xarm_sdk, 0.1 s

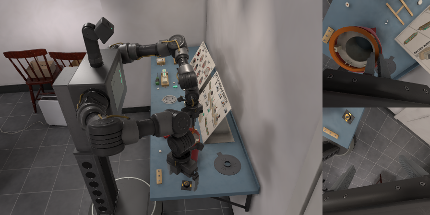R 454 -475 343, 0 0 -100, 76 -65 0, 110. L 505 -15 223, -1 0 -100, 83 56 -1, 8. Base. Camera 473 -1154 1219, -9 79 -61, 100 5 -7
right.set_servo_cartesian([453.7, -475.0, 342.7, -179.9, 0.0, 49.5])
right.set_gripper_position(850)
left.set_servo_cartesian([504.7, -14.7, 222.6, -179.6, -0.3, 123.8])
left.set_gripper_position(64)
base.move(0.0, 0.0, 0.0)

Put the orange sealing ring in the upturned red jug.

right.set_servo_cartesian([453.5, -474.6, 342.9, -179.9, -0.1, 49.5])
left.set_servo_cartesian([510.7, -32.8, 204.3, -180.1, 0.2, 124.7])
left.set_gripper_position(4)
base.move(0.1, 0.0, 0.0)
